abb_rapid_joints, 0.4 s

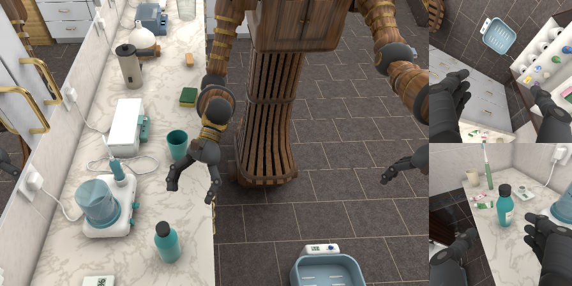R joints 23 15 98 -9 -68 114, 725 -406 1019, 78 -36 -52, -41 -91 1, 86, tips 0 -53 145, 23 51 146, 0 51 146, -23 51 146. L joints 71 -6 39 0 -103 -143, 776 155 1060, 12 -4 -99, 85 52 8, 110, tips 0 64 145, 23 -63 146, 0 -63 147, -23 -62 147. Torso joints 781. Camera 1139 -357 1699, -65 2 -76, 4 100 0
T_ROB_R: MoveAbsJ [23.4,14.6,98.4,-9.3,-67.7,114.3], vmax, fine, tool0;
T_ROB_R: g_MoveTo 85.9;
T_ROB_R: Set_thumb [0.0,-52.8,144.7];
T_ROB_R: Set_index [23.0,50.7,146.4];
T_ROB_R: Set_middle [0.0,50.8,146.1];
T_ROB_R: Set_ring [-23.0,50.8,146.3];
T_ROB_L: MoveAbsJ [70.6,-6.3,39.1,-0.3,-102.6,-142.7], vmax, fine, tool0;
T_ROB_L: g_MoveTo 109.8;
T_ROB_L: Set_thumb [0.0,64.4,145.0];
T_ROB_L: Set_index [23.0,-62.6,146.4];
T_ROB_L: Set_middle [0.0,-63.1,146.5];
T_ROB_L: Set_ring [-23.0,-62.5,146.6];
Set_torso [780.7];

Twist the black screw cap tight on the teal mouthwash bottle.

Stop;
